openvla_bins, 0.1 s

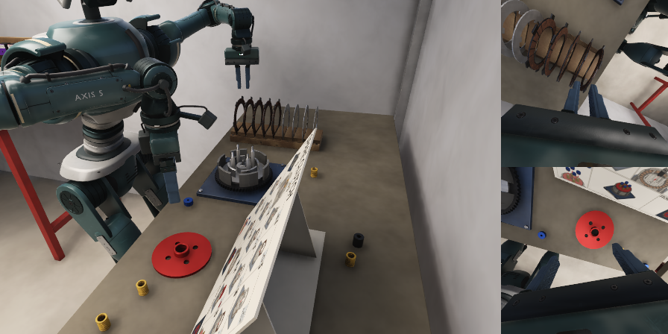R -157 29 652, 2 85 52, 25 50 -83, 97. L -24 -285 1117, 3 85 52, -100 0 6, 17. Base. Camera 531, -3 -85 -52

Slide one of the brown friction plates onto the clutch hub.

129 129 126 127 130 129 225 125 130 128 128 140 135 40 128 128 128
